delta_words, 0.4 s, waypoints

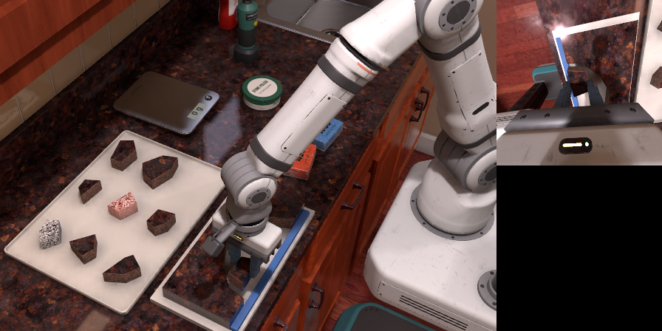R 13 910 644, -1 100 1, -83 -1 55, 30. Camera 996, 1 71 70, 100 -2 0

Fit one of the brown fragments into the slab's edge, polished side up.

R down 2 tipaway 0 close 30
